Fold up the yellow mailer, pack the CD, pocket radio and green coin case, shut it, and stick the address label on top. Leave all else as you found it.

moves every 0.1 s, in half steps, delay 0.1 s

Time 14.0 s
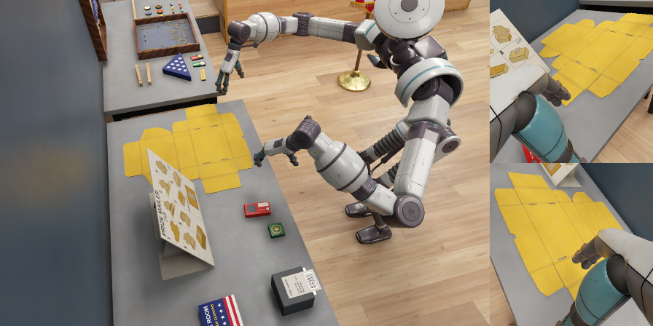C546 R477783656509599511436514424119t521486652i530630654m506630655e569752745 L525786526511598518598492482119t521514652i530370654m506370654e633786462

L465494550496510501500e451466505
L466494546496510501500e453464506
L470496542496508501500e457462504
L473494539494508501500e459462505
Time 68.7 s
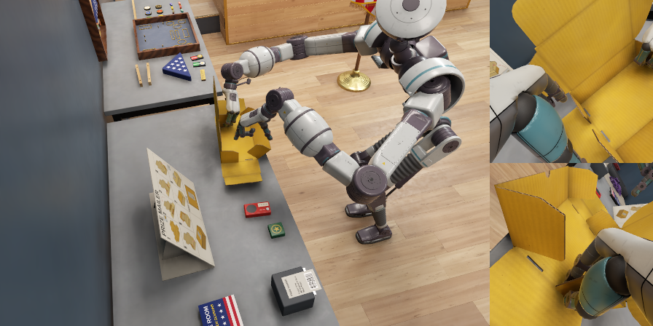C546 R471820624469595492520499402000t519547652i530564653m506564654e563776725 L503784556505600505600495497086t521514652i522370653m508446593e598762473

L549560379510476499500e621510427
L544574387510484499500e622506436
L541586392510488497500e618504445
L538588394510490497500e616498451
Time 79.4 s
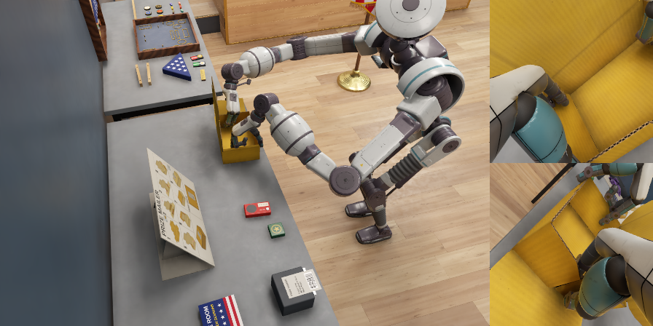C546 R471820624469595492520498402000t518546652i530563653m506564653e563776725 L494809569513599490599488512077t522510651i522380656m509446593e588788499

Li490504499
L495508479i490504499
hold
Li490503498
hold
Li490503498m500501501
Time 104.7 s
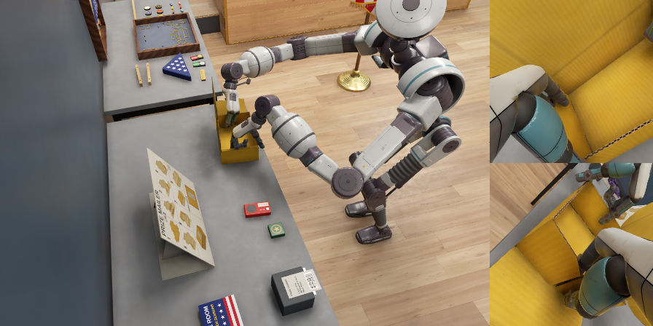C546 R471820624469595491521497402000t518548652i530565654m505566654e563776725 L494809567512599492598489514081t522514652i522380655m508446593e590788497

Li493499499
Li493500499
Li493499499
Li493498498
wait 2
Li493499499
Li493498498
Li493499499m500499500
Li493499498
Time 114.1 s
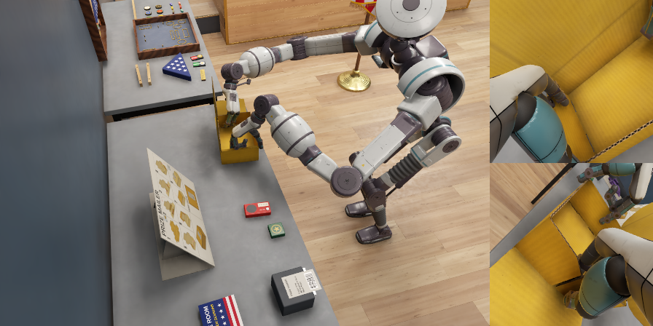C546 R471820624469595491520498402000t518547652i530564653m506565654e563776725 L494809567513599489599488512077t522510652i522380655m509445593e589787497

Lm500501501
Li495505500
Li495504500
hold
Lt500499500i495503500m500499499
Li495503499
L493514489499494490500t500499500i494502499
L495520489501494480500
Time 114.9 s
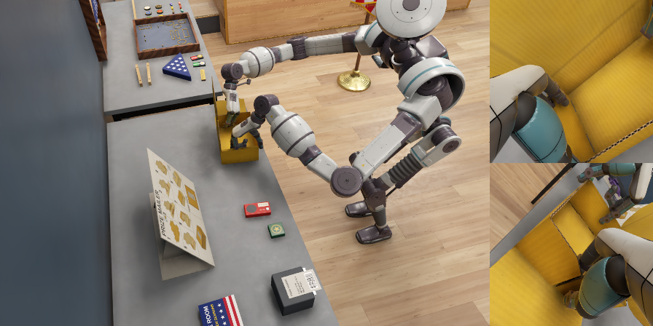C546 R471820624469595491520498402000t518547652i530564653m506565654e563776725 L494809567513599489599488512077t522510651i522380655m509445593e589787497

L495526489501494474500t501499500i495502500
L495534489502494470500i495503500
R496540503 L498538488501494476500i495505500
R498526502 L498540488500494482500t501500500m499500501
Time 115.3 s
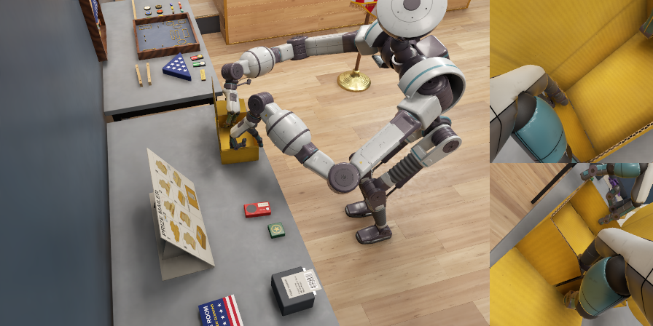C546 R471820624469595491520498402000t518547652i530564653m506565654e563776725 L494808567525596491596476512077t523509651i521378655m509446592e586785500

R498512500 Li496505500m499499502
R498500498 Lt501499500
R499498496 L504542488500494482500i496505500
R497498496 L504544488501494476500i495506501m499498503
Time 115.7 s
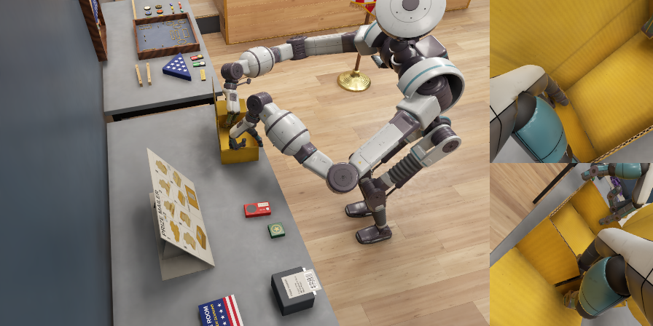C546 R471819624470595493520499402000t519547652i530564654m506565654e563776725 L494808567525597491596476512077t523511651i522379655m509447591e585785500

L503546490
Li495507501m499497504
L503542492502494488500i495508501
L503536494506494497500
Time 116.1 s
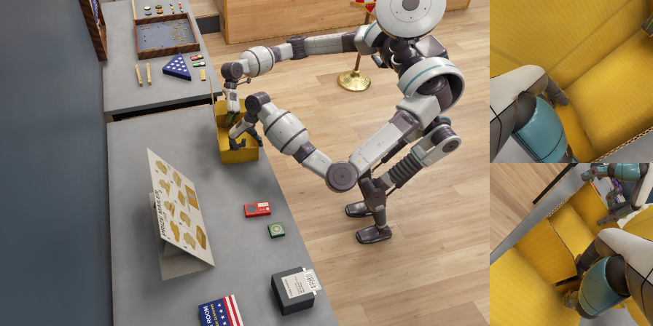C546 R471819624470595493520499402000t519547652i530564654m506565654e562776724 L494808567528596491596474512077t524510651i522379655m508448591e585785501

L501530496510492503500m500496504
L500524498511492506500i496506500m500496505
L498516498511494512500t501499501i496504500m500495505e525518481
L496506499509496519500i498501500
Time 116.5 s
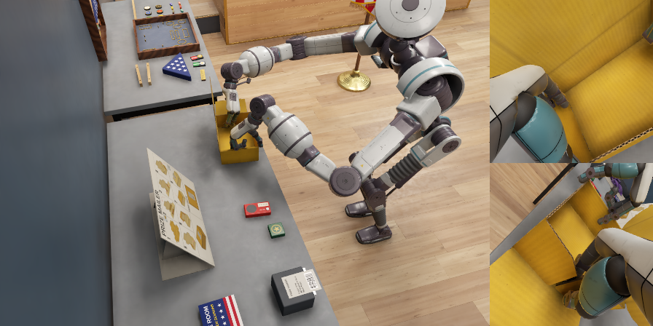C546 R471819623470595493520499402000t519547652i530564654m506565654e562776724 L494809567518598498597482513075t524510651i519384656m509446593e588788499

L497502510504498517500i499501500
R500502500 L497498524499498508500i500499500m499498502
Rt504523491m501493496 L495500538494500501500i502490498m499500500
L495500540492500501500t499502500i503487497m500501499
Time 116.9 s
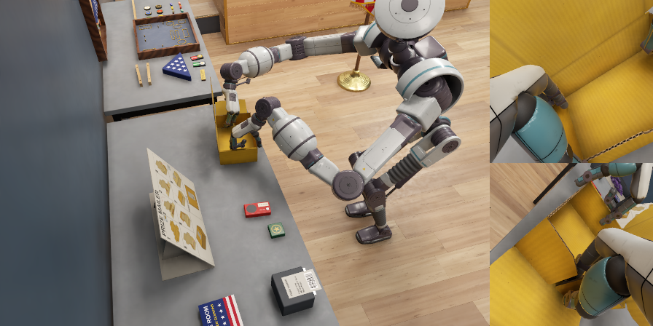C546 R471819623470595493521499402000t519547652i530564654m506565654e562776724 L492809570508600499599492514076t524509652i519384656m508442597e591791496

L496500528494500501500t498501501i502489498m501502498
Lt497503500m501503497
Lt498502500
hold
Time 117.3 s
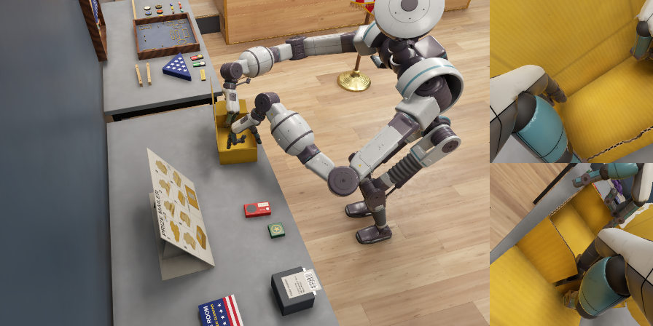C546 R471819623470595493521499402000t519547652i530564654m506565654e562776725 L492809575508600496599493515085t522513652i521371653m509445594e588790501

Lt499501500
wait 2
L502500500t500499500
L506498501
hold
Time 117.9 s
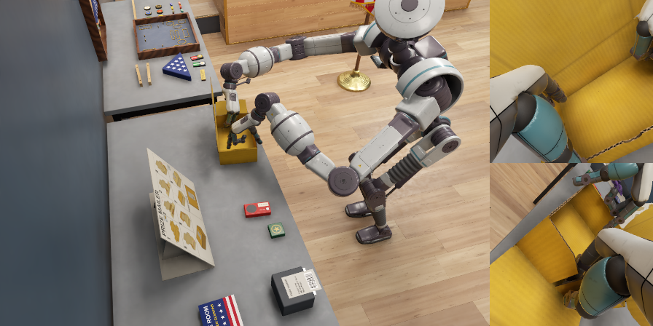C546 R471819623470595493521499402000t519547652i530564654m506565654e562776725 L492809575508600496599493515086t521515651i521371653m509445593e588790501

hold
hold
hold
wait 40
Rt503517494i499491496m500494497 L511496510511506479500
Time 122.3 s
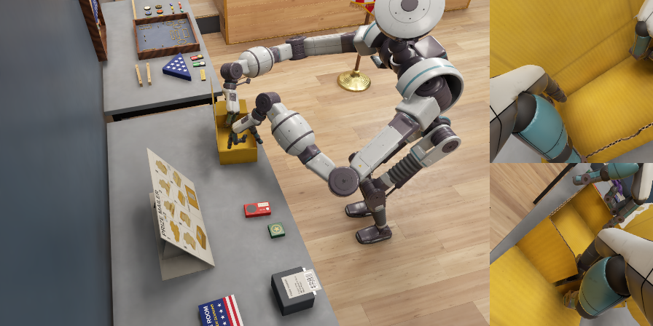C546 R471819623470595493521499402000t519547652i530564654m506565654e562776725 L492808575508600496599493515085t521514652i521371653m509445593e588790501

Rt501506498i500497499m500498499 L522494519523512463500
Rt500499500i500501500m500501500 L524500513533526466500
L524518499539536481500
Ri500501500m500501500 L520532485542538491500
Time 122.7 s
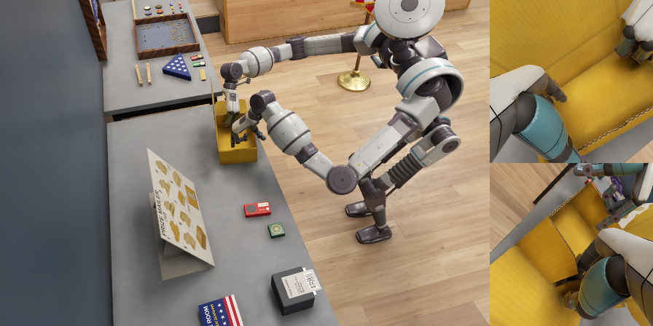C546 R471819623470595493521499402000t519545653i531565654m506566654e562776725 L496808578525597507597475504085t521514652i521371653m509445593e587791503

Rt501500500i500501500m500501500 L516540484537534497500
Rt500498500i500503500m500503500 L509542491524522499500e539528481
Rt501493500i500510500m500509500 L504544497512510500500
Rt502489500i500513500m500512500 L500542500
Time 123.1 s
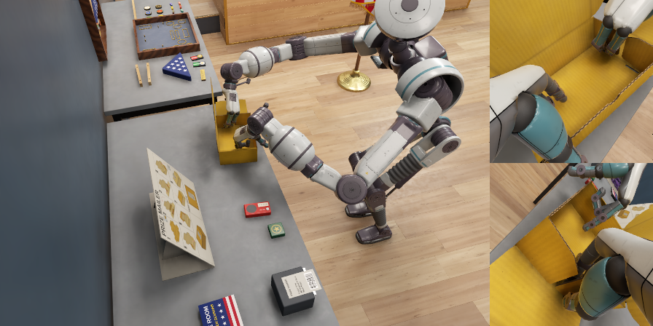C546 R471819623470595493521499402003t519544653i531567654m506568654e562776725 L500814576532592522593474476085t521514652i521371653m509445593e596797498

R500492500t502488500i500513500m500513500 L502542500
R506452499500502500500t501493501i499509501 L502536500
R510410501500506500500t501498501e495462520 L502534500
R515390510496518497500e503452537 Li500498499
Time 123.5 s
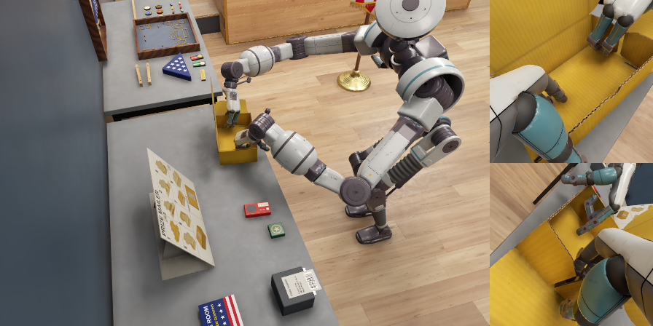C546 R472816623470595493520499402030t521532653i530582654m506582654e562775725 L500818576528593524594478475085t521514652i522372653m509445593e599800497

R521402523491530495500e519460553
R527436538481548491500e545480573
R528466548475560491500
R529490554473568490500
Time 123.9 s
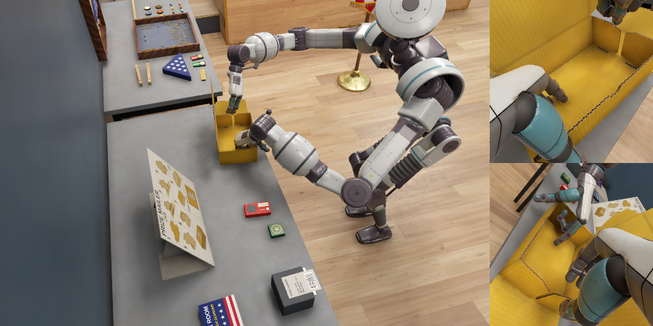C546 R477796627471595494500493400031t521532654i530584655m506583654e566767735 L500818576526593525595480475085t521514652i522372653m509445593e600800496

R529498556473568492500
R531500555471568492500 Li499499500
R531500555471568492500 Li500501500
R531500555473570490500 Lt501500500
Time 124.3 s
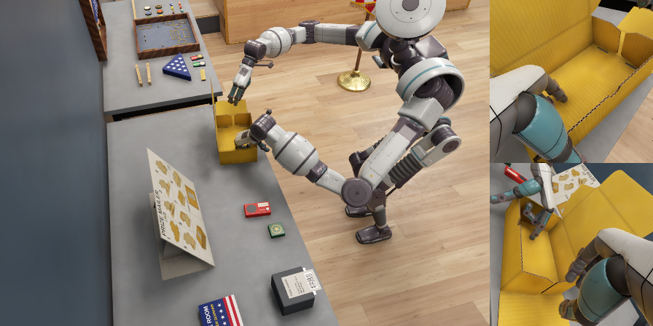C546 R484794638472595489454477414031t521532654i530584655m506583654e581767752 L500818576526593525595480475084t521514652i522372653m509445593e600801496

R529500554473570490500 Li500503500
R529500554473570490500 Li500506502
R529502556475568489500 Lt500500499i500509503
R519510569481564477500e535492525 Lt499501499i499511504
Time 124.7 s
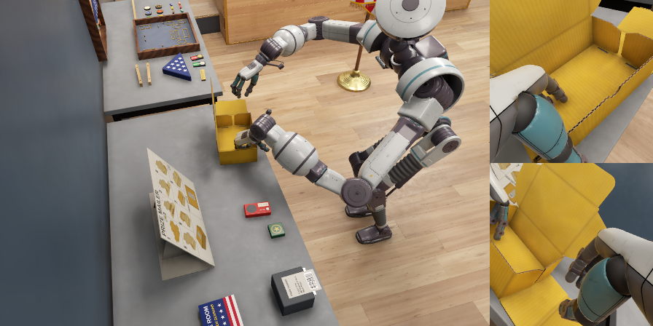C546 R490793649472595484419468451031t521532654i530584655m506583654e595767762 L500818576526593525595480475085t522514651i522373653m509445593e600801496

R505522581485554462500 Lt499502498i500509502
R485538595495536445500 Lt499505498
R473550593501516436500
R475536563502502452500 Lt499501500i499510502
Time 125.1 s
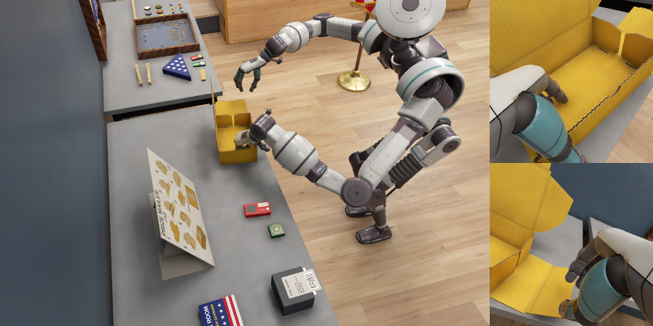C546 R494796664487598482402485487031t521532654i530584655m506584654e600764766 L500818576526593525595480475089t521518649i522374654m509445593e600800496

Lt499498500i499511502
R496502501 Li500511503
Li500512503
Lt500501500
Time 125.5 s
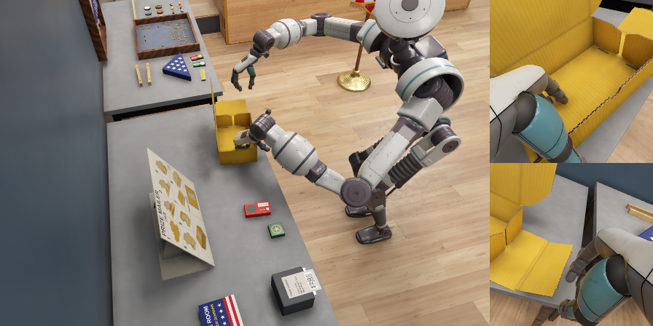C546 R492800672508598483401506488031t521532654i530584655m506584654e597763764 L499818576526593525595480475089t520520648i522375654m509445593e600800496

hold
hold
R494504499 Lt501499500
R494506499 Lt501498501
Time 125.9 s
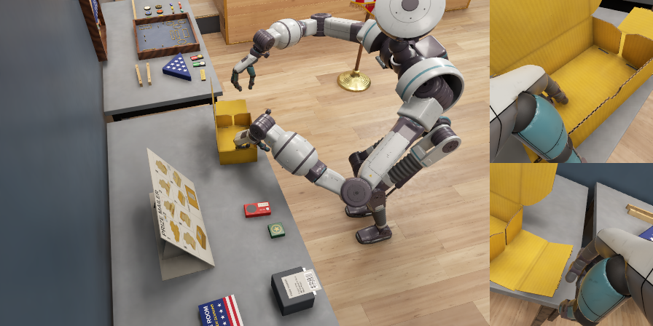C546 R492800672508598483401506488031t521532654i530584655m506584654e597764764 L499818576526593525595480475090t520521648i522376654m509445593e600800496

Lt501499500
Lt500500501
hold
hold
Lt500497501
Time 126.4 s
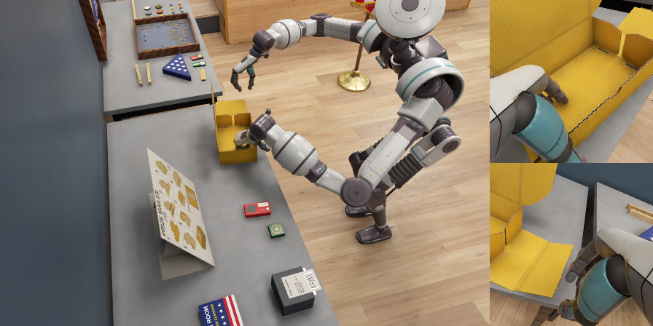C546 R492801672508598483401506488031t521532654i530584655m506584654e597764764 L499818576526593525595480475089t521520649i522376654m509445593e600800496

Lt500495502
Lt500494503
Lt500495502i499512502
Rt500494501i500508502m500495497 Lt500497501
Rt500480502i497523503m501479481
Rt500467501i494532501m502472460
Rt500466498i493530497m502479449
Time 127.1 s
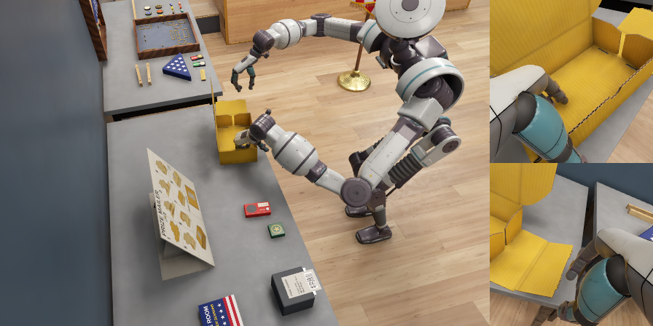C546 R492801672508598483401506488039t521525655i529594657m506574647e597764764 L499818576526593525595481475083t521514651i522376654m509445593e600800496

Rt500475496i495522495m501492466 Lt500498500
Rt500486496
Rt500493498m500500494
Rm500501495 Lt500499500
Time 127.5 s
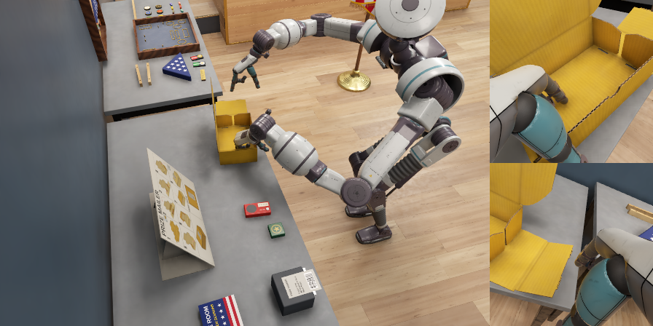C546 R492801672507598483401506488081t521489652i522628653m508553598e597764764 L499818576526593525595480475084t522514651i522375654m509445593e600800496

Lt500500499
Lt500502499i500513503
Lt499503499
Lt499504499
Lt499504499
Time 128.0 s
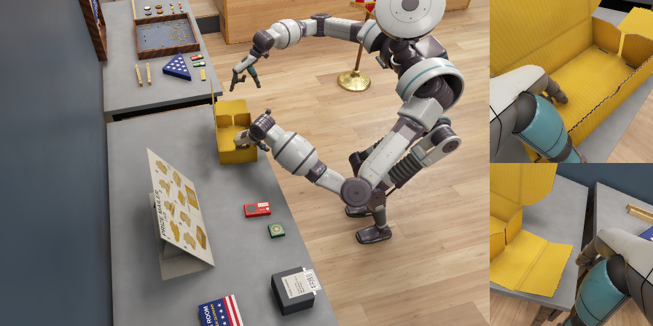C546 R492801672508598483401506488085t521486652i522629653m508554593e597764764 L499818576526593525595480475088t521518649i522376654m509445593e600800496

Lt500502499
Lt500499500
Lt500499500
Lt501497501
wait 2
Lt500501500i500512502
hold
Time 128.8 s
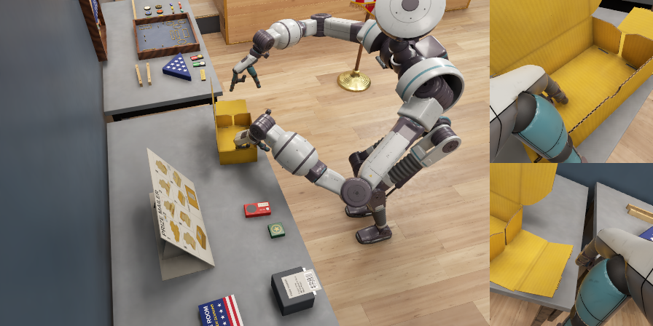C546 R492801672508598483401506488085t521486652i522629653m508554593e597764764 L499818576526593525595480475089t521519648i522376654m509445593e600800496

hold
Lt500501499
hold
hold
Lt499499501
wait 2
Lt500499500
Lt500499500
hold
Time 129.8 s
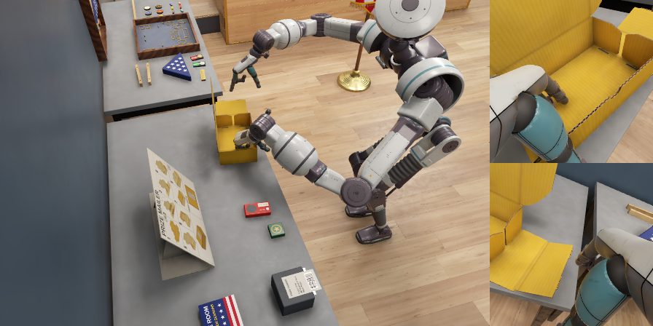C546 R492801672508598483401506488085t521486652i522629653m508554593e597764764 L499818576526593525595480475090t520521648i522376654m509445593e600800496

Lt500501500
hold
Lt501500500i499512503
hold
Lt500499500i499512502
Lt500501500
Li500511502
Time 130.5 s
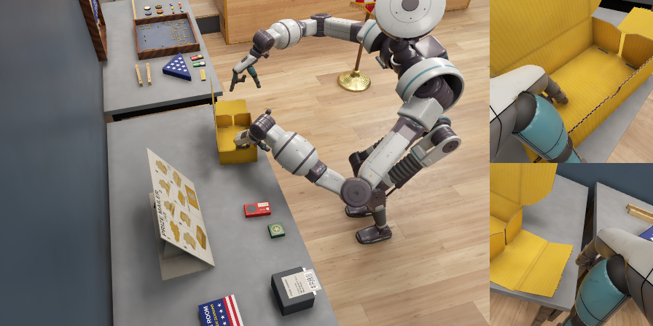C546 R492801672508598483401506488085t521486652i522629653m508554593e597764764 L499818576526593525595480475090t521521648i522376654m509445593e600800496

hold
Lt500494503i499512503
Lt501493503i500512502
Lt501494503
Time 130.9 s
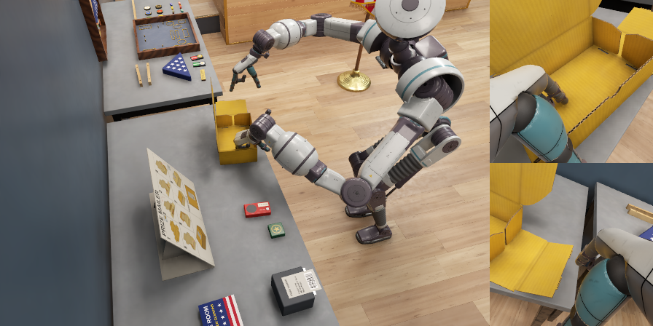C546 R492801672508598483401506488085t521486652i522629653m508554593e597764764 L499818576526593525595480475088t521518650i522376654m509445593e600800496

hold
R496508499
R498538498 L504534501
R498570498 L502536502i500513503
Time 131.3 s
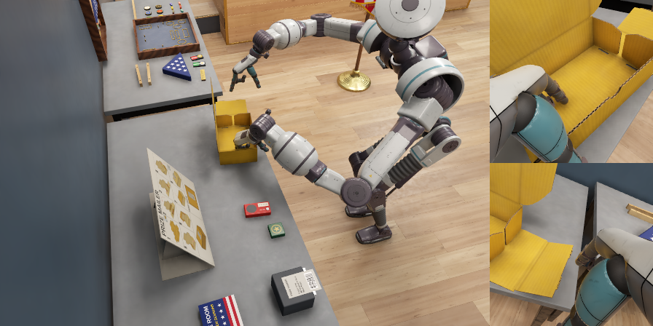C546 R492801672507598483401505488085t521486652i522629653m508554593e597764764 L499818576526593525595481475083t522514652i522376654m509445593e600800496

R498588498500502498500 Li499513503
R497578496498502500500
R499558478488502498500e508518499 L506538501i499510502
R502538456476502497500e506518497
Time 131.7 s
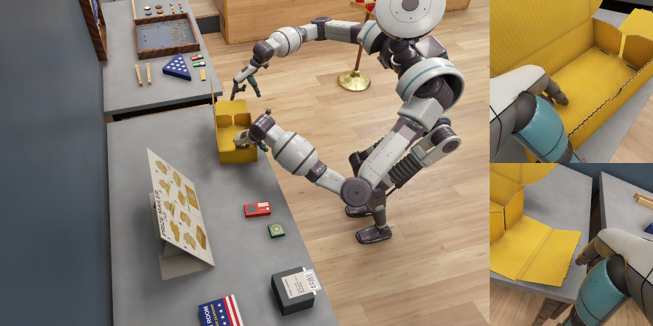C546 R492816671508598482401506489085t521486652i522629653m508554593e598769763 L499818577525594525595481475082t522514652i522379655m509445593e600801497

R502518442466502495500 Li500508501
R503508432464502497500 Li500508501
R503494430473502502500i504500501 Li501507501
R500474437485504510500 Li501507502
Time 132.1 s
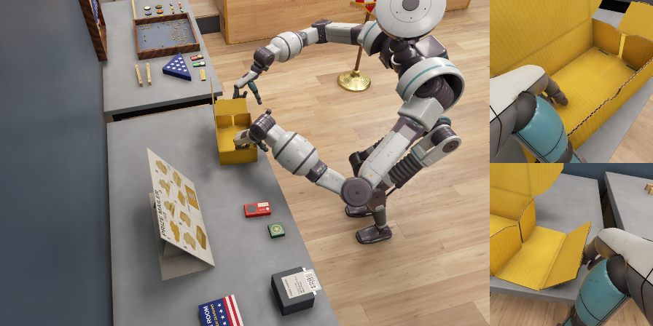C546 R493818659508592461401505490086t521486652i521630653m508554593e600773762 L499818576525594525595482475082t522514652i521378655m509445593e600801497

R502458444495506522500 Li501508502
R503458446502508529500i501501500
R504462444505510535500
R502470442505510535500 Li501507501
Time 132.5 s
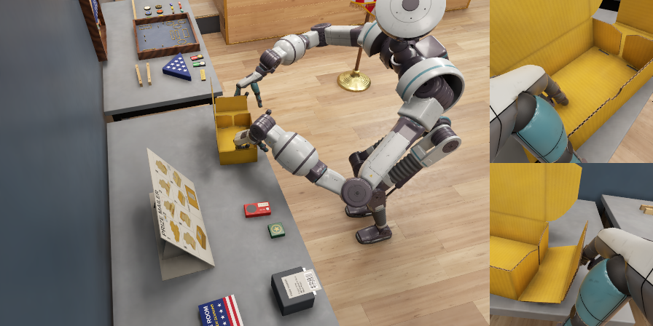C546 R493810648492591459401489495085t521486652i522628653m508554593e599777760 L499818576525594525595482475082t522514652i521379655m509445593e600801496

R502478438506512529500i501502499e485548464
R500484439507512521500
R496486439506512515500i501502499
R495488445507510511500 Li501509502
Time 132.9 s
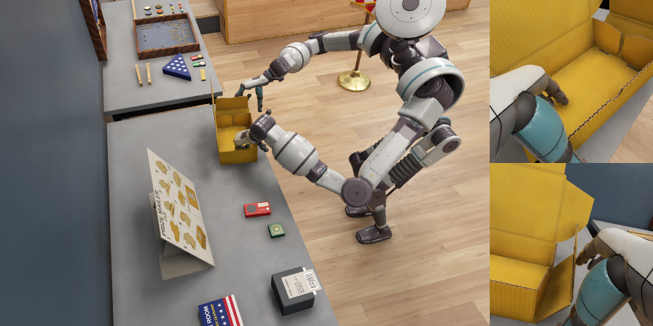C546 R494804637472589464404471503085t521486652i522629653m508554593e597785754 L499818576525594525595482475082t522514652i522378655m509445593e600801496

R495492465505508507500i501502500
R494498485 Lt499499500i501510502
Ri501500500 L506536503
hold
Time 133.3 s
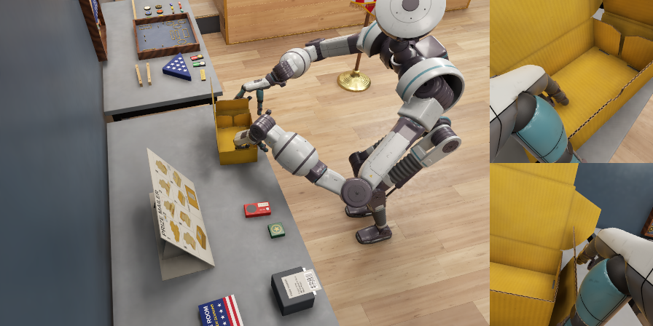C546 R493802631466588468406467506086t521486652i522631652m508554593e592792746 L499818576524594525595482475081t522514652i522379655m509445593e600801496

Ri501499500
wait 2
Ri500498500
Ri500497501
Ri500494502
Ri500491503
